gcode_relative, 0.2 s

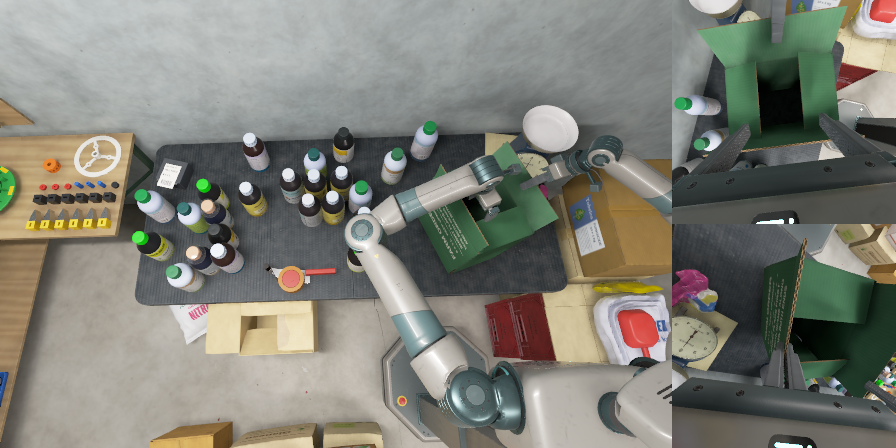R 683 -142 1164, 6 37 -93, -34 88 33, 3. L 615 52 1218, 11 -27 -96, -93 -37 0, 128. Base. Camera 184 495 2279, 33 1 -95, -3 -100 -2

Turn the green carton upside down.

T1 G91 G1 X-2.1 Y6.2 Z1.7 A-4.9 B-1.9 C-0.1 S0.0
T2 G91 G1 X4.2 Y-4.6 Z-40.0 A0.2 B0.1 C0.5 S128.0
